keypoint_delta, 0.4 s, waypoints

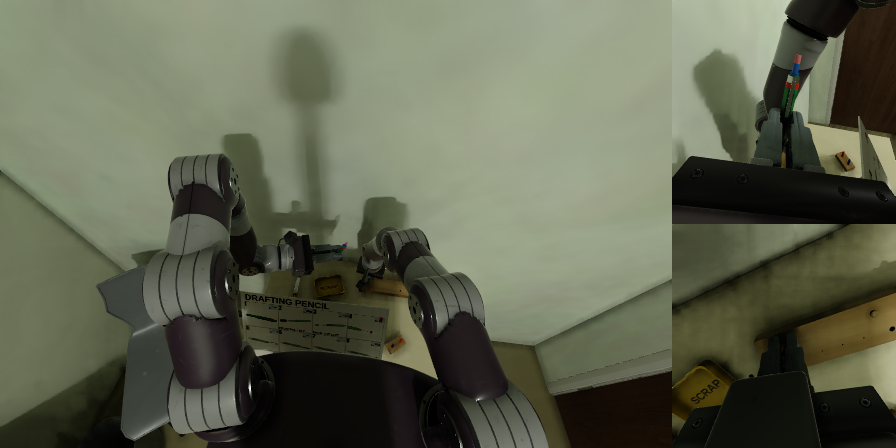R 130 931 491, 4 99 12, 95 0 -32, 8. L 1 611 397, 95 21 23, 17 26 -95, 12. Base. Camera 974, 0 78 63, 100 0 0

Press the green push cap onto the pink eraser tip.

R500449498503501500495501503 L500500500498497511502503489 B500500500
